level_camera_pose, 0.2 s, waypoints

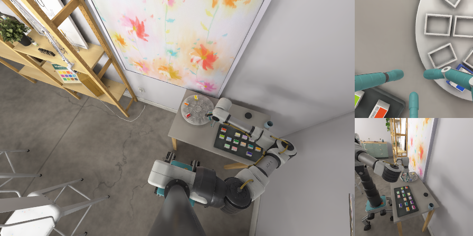R 273 1074 383, 0 100 0, 35 0 94, 35, tips 0 -25 199, 21 12 199, -21 12 199. Base. Camera 1129, 0 93 36, 100 0 0
R568769346500600500535500594035t500500500i500500500m500500500 B500500500

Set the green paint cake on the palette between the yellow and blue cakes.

R580769335500600499521501598035
